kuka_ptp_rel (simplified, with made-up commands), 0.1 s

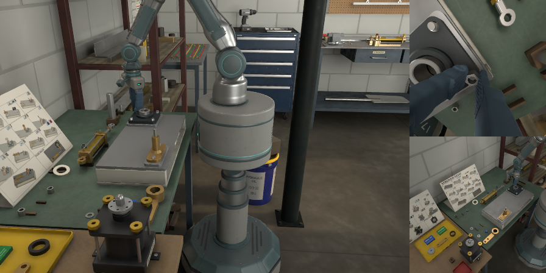R joints -8 24 128 0 28 148, 443 61 928, 0 0 -100, 64 -77 0, 18. Torso joints 207. Base. Camera -32 1458 1441, 11 -91 -41, -99 -12 0

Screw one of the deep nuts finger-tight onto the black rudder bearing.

PTP_REL {A1 0.36, A2 -0.09, A3 -0.07, A4 0.61, A5 0.14, A6 1.93}
GRIP(27.9)
